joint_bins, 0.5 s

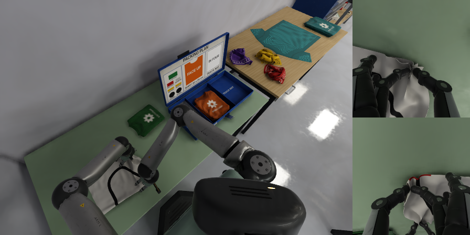R joints 86 0 -115 107 -68 -22 106, 392 50 37, 19 5 -98, 0 100 5, 0, tips 0 -12 144, 23 78 145, 0 6 144, -23 78 145. L joints 90 12 -121 81 -56 -7 -109, 598 66 28, 21 1 -98, 0 -100 -1, 3, tips 0 12 143, 23 -78 145, 0 -9 144, -23 -78 145. Torso joints 776. Base. Camera 163 70 1053, 38 -36 -85, -66 -75 3

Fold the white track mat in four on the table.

128 128 128 128 128 128 128 0 128 128 128 128 128 128 128 128 128 128 128 128 131 130 129 131 126 129 129 0 128 128 128 128 128 128 128 128 128 128 128 128 128 128 128 128
